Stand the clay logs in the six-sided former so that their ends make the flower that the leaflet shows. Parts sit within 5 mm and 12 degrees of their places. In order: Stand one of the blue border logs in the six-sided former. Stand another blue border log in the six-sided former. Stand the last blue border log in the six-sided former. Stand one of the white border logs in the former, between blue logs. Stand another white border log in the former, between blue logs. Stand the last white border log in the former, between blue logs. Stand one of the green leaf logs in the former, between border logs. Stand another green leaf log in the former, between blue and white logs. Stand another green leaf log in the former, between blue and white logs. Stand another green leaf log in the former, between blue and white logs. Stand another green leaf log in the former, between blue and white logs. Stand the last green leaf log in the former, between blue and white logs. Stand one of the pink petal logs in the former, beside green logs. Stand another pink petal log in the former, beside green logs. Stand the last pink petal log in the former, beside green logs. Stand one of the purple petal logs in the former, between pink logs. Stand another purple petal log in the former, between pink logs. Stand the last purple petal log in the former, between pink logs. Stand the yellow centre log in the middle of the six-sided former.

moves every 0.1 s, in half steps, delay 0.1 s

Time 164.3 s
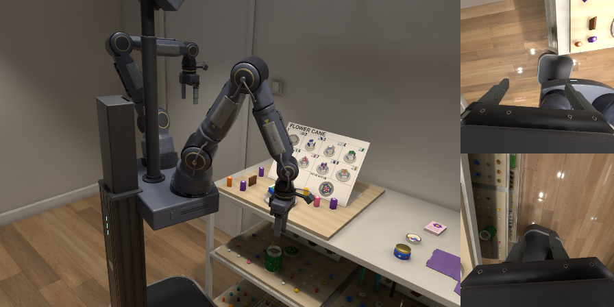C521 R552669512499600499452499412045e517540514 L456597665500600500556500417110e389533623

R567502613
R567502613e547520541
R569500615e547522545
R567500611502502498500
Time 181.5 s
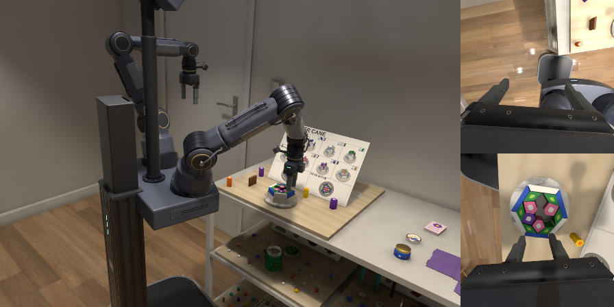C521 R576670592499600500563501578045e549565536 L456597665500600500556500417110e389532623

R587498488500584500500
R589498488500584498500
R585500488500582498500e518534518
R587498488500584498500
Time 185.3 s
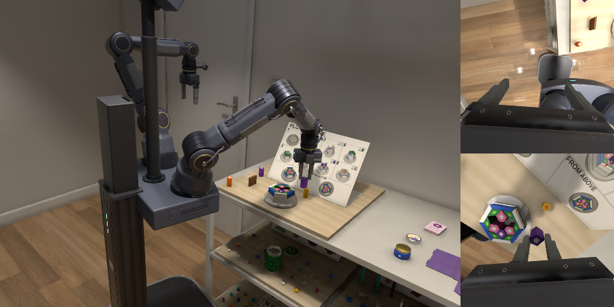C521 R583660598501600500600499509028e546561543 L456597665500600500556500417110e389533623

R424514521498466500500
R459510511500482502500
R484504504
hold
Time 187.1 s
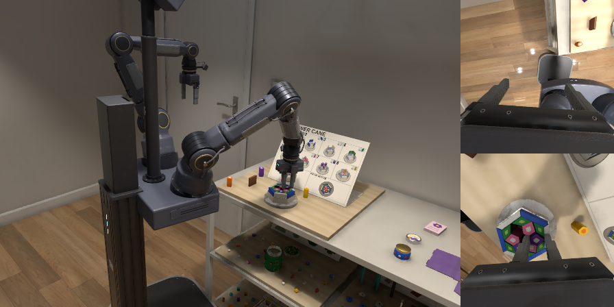C521 R570675602500600500595500531028e547564548 L456597665500600500556500417110e389533623

hold
hold
R496496502500502500500
R489482523500512500500
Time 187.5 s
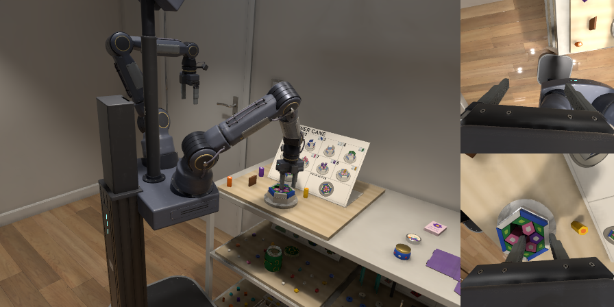C521 R570675602500600500595500531045e547564547 L456597665500600500556500417110e389533623

R481470548500526500500
R469476582500542500500e488498556
R457490605500556500500
R453498616500562500500
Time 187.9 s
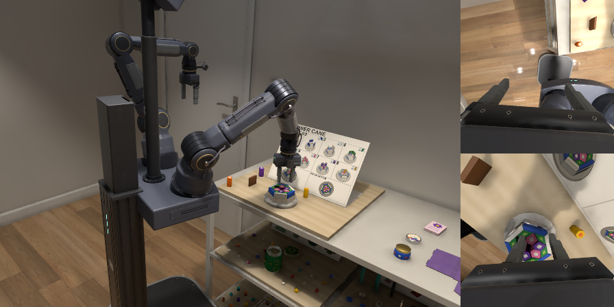C521 R566670612500600500599500514045e545563554 L456597665500600500556500417110e389533623

R451498618500564500500
R451498620502564500500
R455498616502564500500
R455498618502564500500
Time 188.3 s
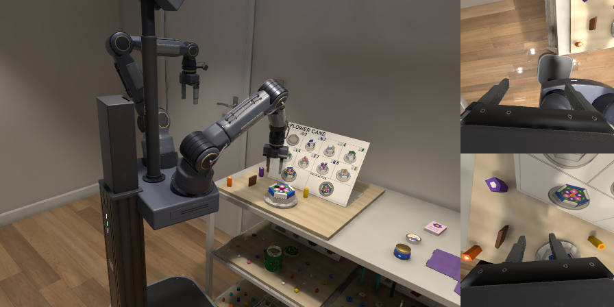C521 R556670640500600500593500464045e538568580 L456597665500600500556500417110e389532623

R456500612500562500500
R462508595500552500500
R473514563502536500500
R486512534502518500500
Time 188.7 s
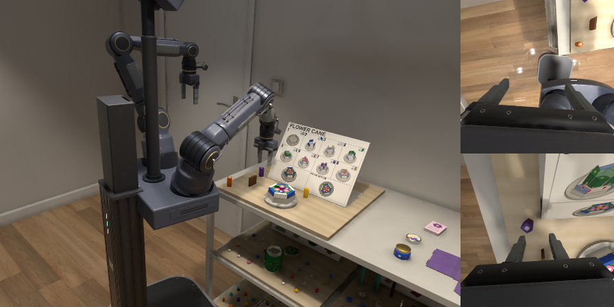C521 R548671659500600500573500432045e530574593 L455597665500600500556500417110e389532623

hold
R500500498
hold
R500498498
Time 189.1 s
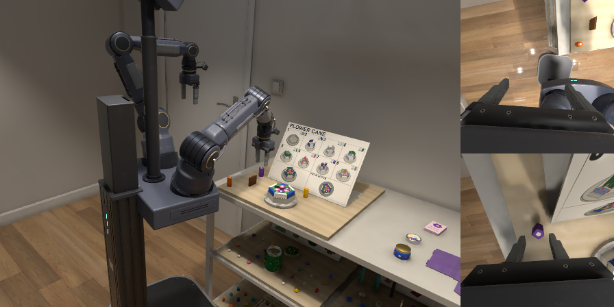C521 R546673664500600501568500426045e528577597 L455597665500600500556500417110e389532623

hold
R502498496
R502498496
R502498496500502500500
hold
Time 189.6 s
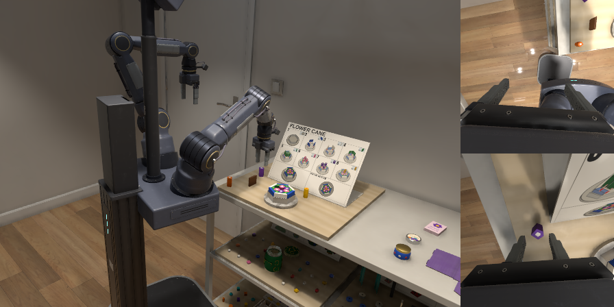C521 R547673664500600501567501426045e529577597 L455597665500600500556500417110e389532623

R500498498
hold
R498506498500498500500
R498520498500494498500
R498530498500494498500
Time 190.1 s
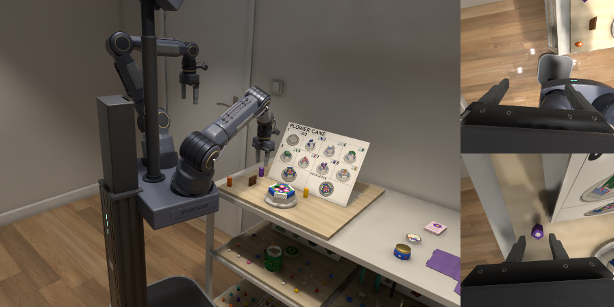C521 R547675664500600500568500427045e529578597 L455597665500600500556500417110e389532623

R498530498
R500522498
hold
hold
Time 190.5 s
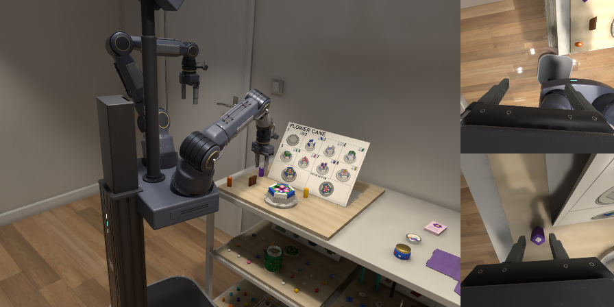C521 R546679664501600500569500428045e529581598 L455597665500600500556500417110e389532623

hold
R500498498500500500479
hold
hold
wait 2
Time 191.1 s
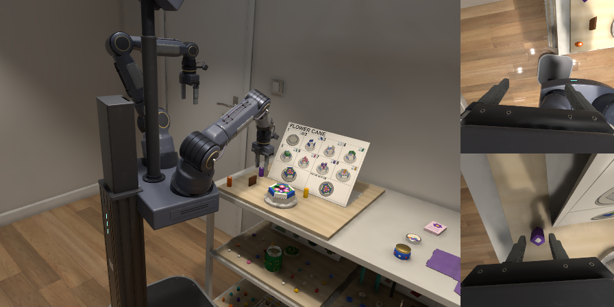C521 R547679664501600500569500428037e529581599 L455597665500600500556500417110e389532623

hold
R498482498e505496493
R498450498
R501420494
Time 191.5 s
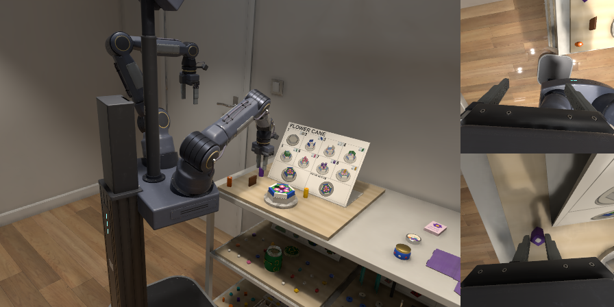C521 R546678664501600500569500428028e529581598 L455597665500600500556500417110e389533623

R501406490
R506422461
R517460418500498500500
R525488384500496502500
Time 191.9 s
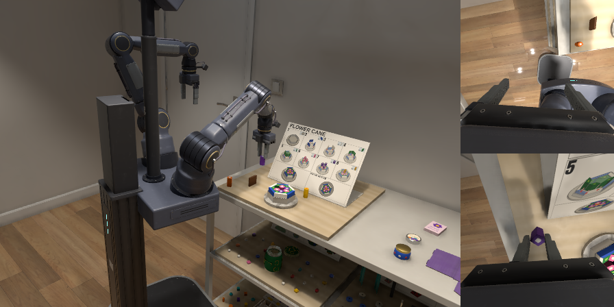C521 R547662661501600500569500428028e529570592 L455597665500600500556500417110e389533623

R528496372500496502500
R526498372498496500500
R524498373498496500500
R524498377498496500500
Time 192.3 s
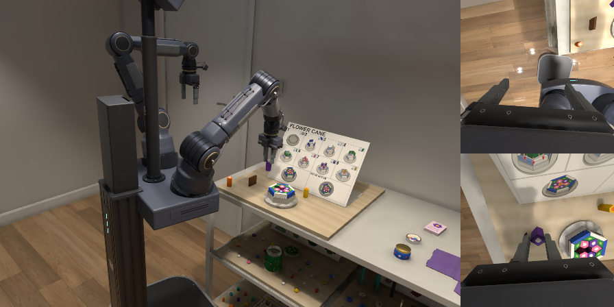C521 R553660633501600500572500430028e533555569 L456597665500600500556500417110e389533623

R526498372500496500500
R522504389500496500500
R517512414
R510514447498498500500e510500467
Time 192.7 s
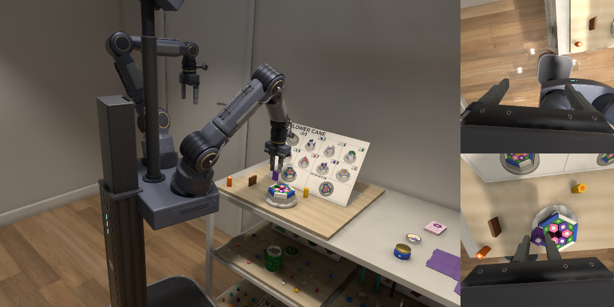C521 R558661609501600501574500432028e534550554 L456597665500600500556500417110e389533623

R506506477e508504485
R499500494
hold
hold
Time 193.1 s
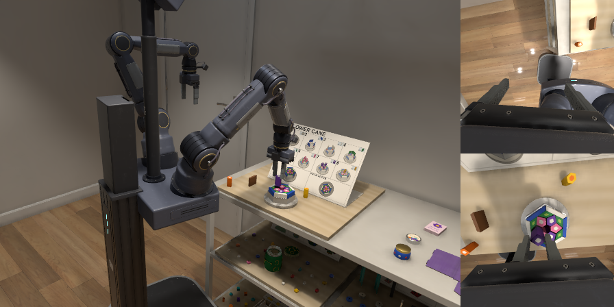C521 R559663604500600500574500433028e535550552 L456597665500600500556500417110e389533623

hold
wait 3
R498512502500502500500
R498524502502504500500
R498536500
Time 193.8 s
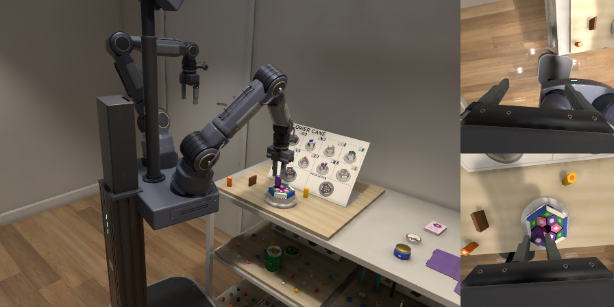C521 R559664604500600500574500432028e535551553 L456597665500600500556500417110e389533623

R498542498
R498540500
R498532500
R498518500
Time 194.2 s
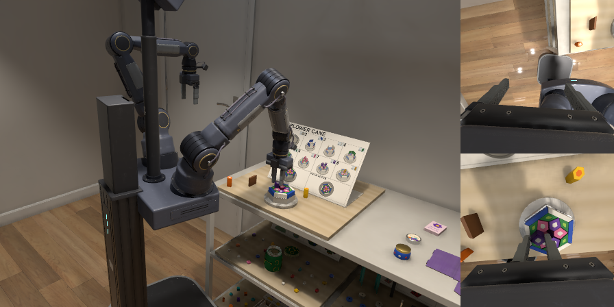C521 R559672605500600501573500432028e538555556 L456597665500600500556500417110e389533623

R498506500
hold
hold
R498498498500500500512
hold
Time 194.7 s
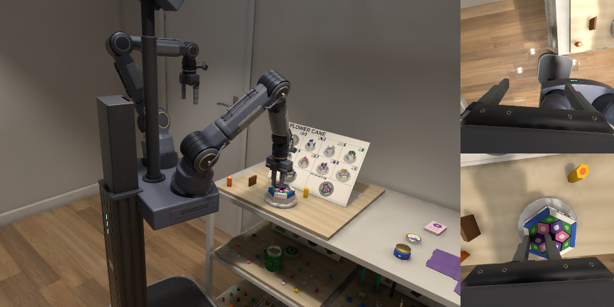C521 R559674605501600501573500432028e539556558 L456597665500600500556500417110e389533623

hold
hold
R510490501500498500500
R529476505500494500500
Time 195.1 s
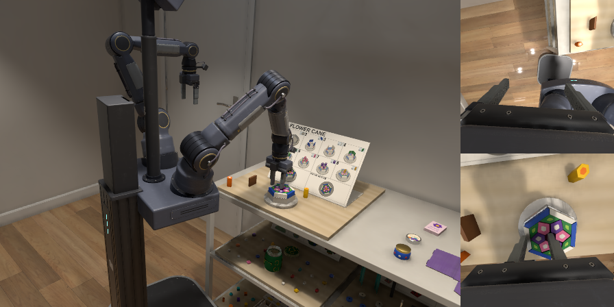C521 R559674605501600500573500432040e539556558 L456597665500600500556500417110e389533623

R557472510500488500500
R588484512500480502500
R606496514500476502500
R614500515500474500500
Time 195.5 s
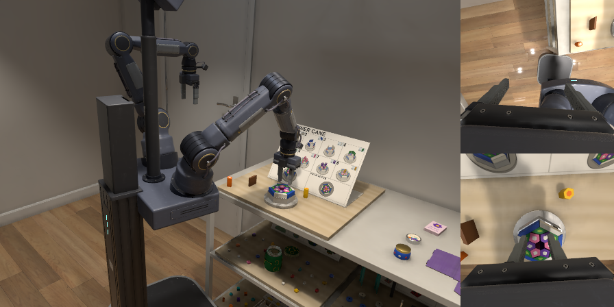C521 R570670607500600500579500438040e542559555 L455597665500600500556500417110e389533623

R596504515500478500500
R574512512500484498500
R543514507500490498500
R518508502
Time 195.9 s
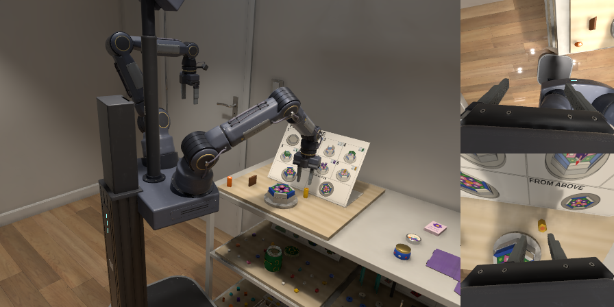C521 R591672610499600500587501451040e550571557 L456597665500600500556500417110e389533623

hold
hold
hold
R498512500500496500500
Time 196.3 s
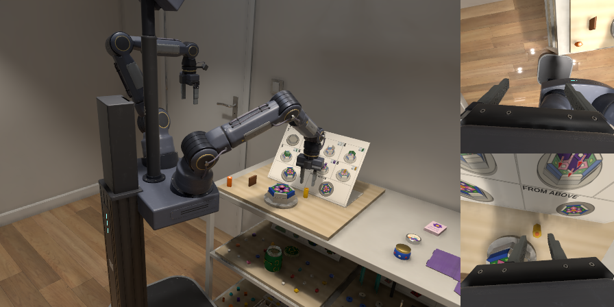C521 R593673610500600500588500453040e551573558 L456597665500600500556500417110e389533623

R498528500500494500500
R498534500
R498528498
R498514498
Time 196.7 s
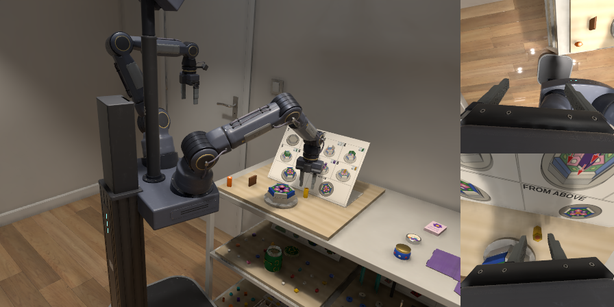C521 R593678610500600500589500455040e552576559 L456597665500600500556500417110e389533623

hold
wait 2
R500498500500498500474
hold
hold
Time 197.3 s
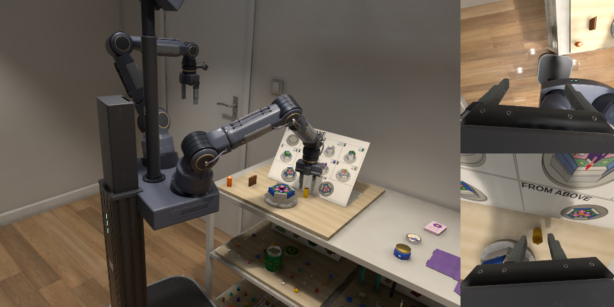C521 R593679610500600500590500456040e552577560 L456597665500600500556500417110e389533623

R498498498
hold
hold
hold
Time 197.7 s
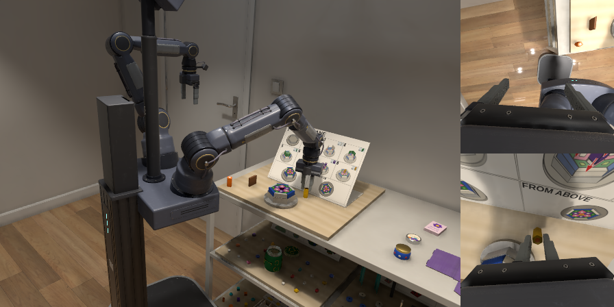C521 R593679610500600500590500456019e552577560 L456597665500600500556500417110e389533623

hold
R498482500
R498452500
R498424498
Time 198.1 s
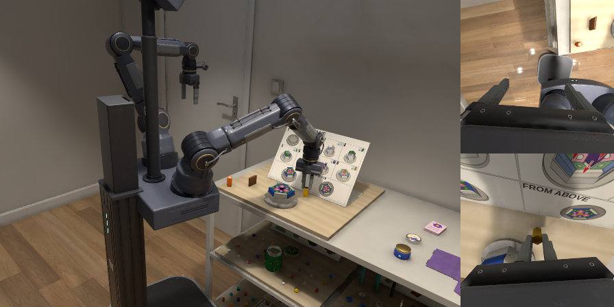C521 R593675610500600500590500456019e551575559 L456597665500600500556500417110e389533623

R496412496500502500500
R471424489500508500500
R429452476500518500500e466436466
R399482463500526500500
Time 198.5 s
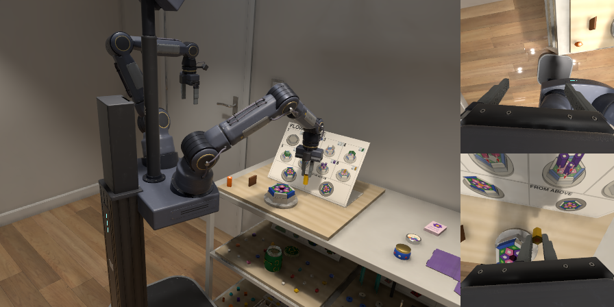C521 R589661609500600500588500452019e547566556 L456597665500600500556500417110e389533623

R387494460500530500500
R396502465500528500500
R418512473500522502500
R452514481500514502500
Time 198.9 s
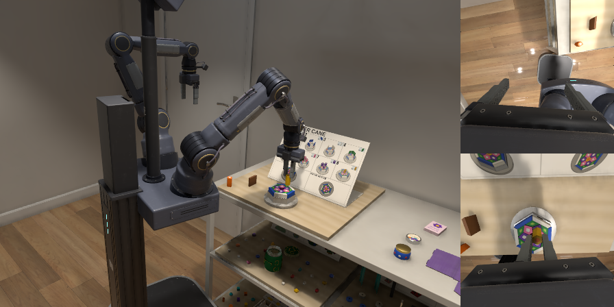C521 R566661601501600500576500435019e537552549 L455597665500600500556500417110e389533623

R479508490
hold
hold
R500510500
R500524500
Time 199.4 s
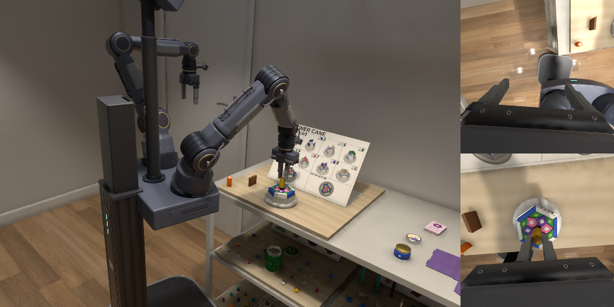C521 R563663600500600500574500433019e536551549 L456597665500600500556500417110e389533623

R500536500
R500540498
R498540498
R498534498
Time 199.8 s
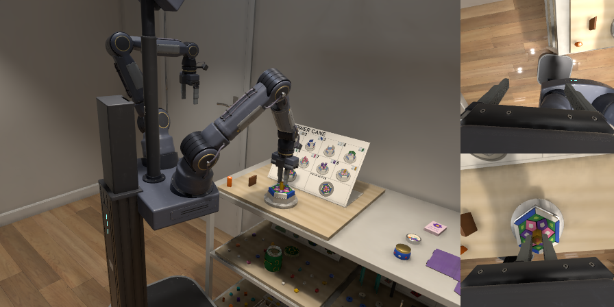C521 R564671600500600500574500433019e540555553 L456597665500600500556500417110e389533623

R498518498
R498506498500498500500
hold
hold
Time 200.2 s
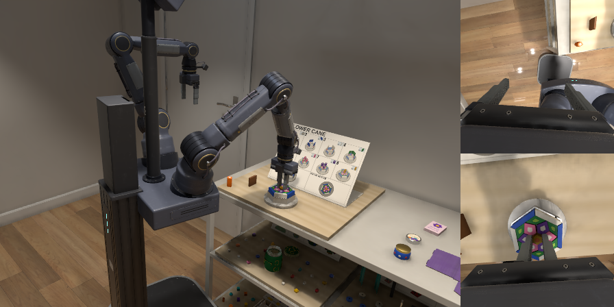C521 R563674600500600500575500433019e541557554 L456597665500600500556500417110e389533623

R498498500500500500540
R500498500500500500540
R500498498500500500540
R498498498500500500540
R498498498500500500530
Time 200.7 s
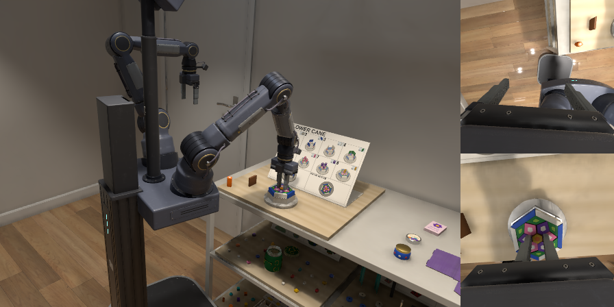C521 R564674600500600500575500433029e541557554 L456597665500600500556500417110e389533623

hold
hold
hold
R498492500
R498462500
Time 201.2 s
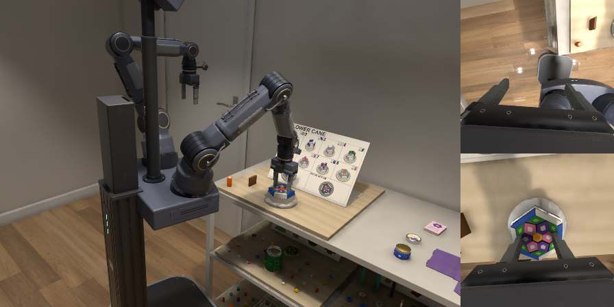C521 R563674600500600500575500433059e541557554 L456597665500600500556500417110e389533623

R498426500
R496396500
R496382502
R496390502
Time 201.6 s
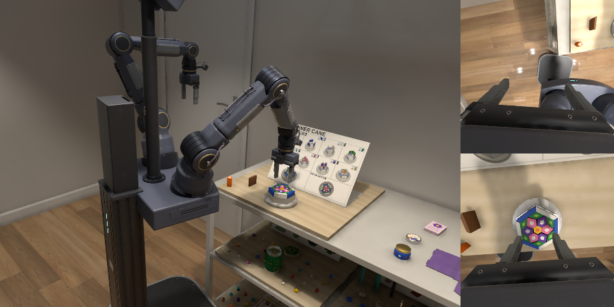C521 R563658601500600500575500433059e533547547 L456597665500600500556500417110e389533623

R496416500
R496454500
R498484500
hold
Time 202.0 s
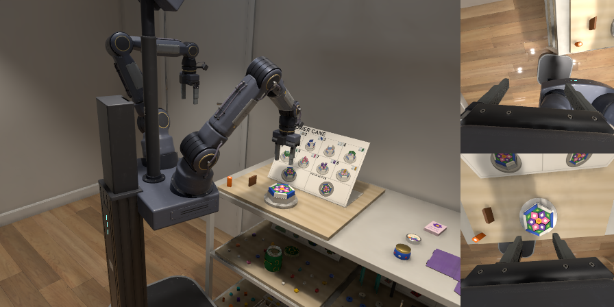C521 R563643601500600500575500433059e529544543 L456597665500600500556500417110e389533623

hold
hold
hold
hold
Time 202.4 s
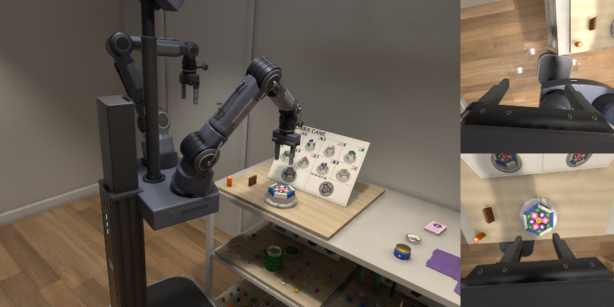C521 R563643601500600500575500433059e529544543 L456597665500600500556500417110e389533623

hold
hold
hold
hold
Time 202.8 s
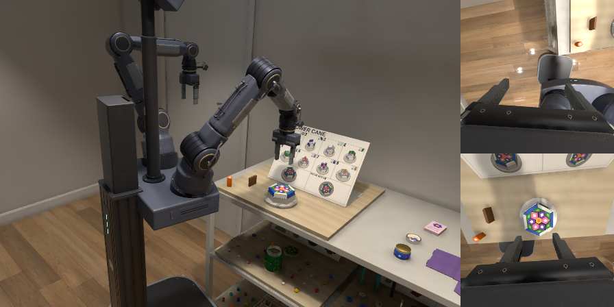C521 R563643601500600500575500433059e529544543 L456597665500600500556500417110e389533623

done
